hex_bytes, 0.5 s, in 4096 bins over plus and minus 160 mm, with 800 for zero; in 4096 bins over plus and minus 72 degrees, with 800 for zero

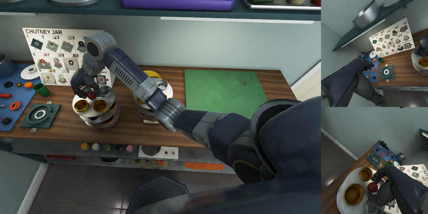R -284 463 359, 1 100 1, -100 1 -3, 36, tips 15 21 124, 23 73 125, 6 72 125, -10 39 65, -21 40 58. L -510 262 207, 0 100 0, 38 0 -92, 96, tips 15 12 123, 21 -106 124, 4 -106 125, -13 -107 122, -28 -104 102. Base. Head -22 57. Camera 655, 0 84 54, 100 0 0

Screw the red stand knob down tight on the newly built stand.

8018097F67FB7F8548BA38037DB8018007A78018037B5808800800800800800800800800800800800800000800800800800800800800800800800800800800800800800800800800800
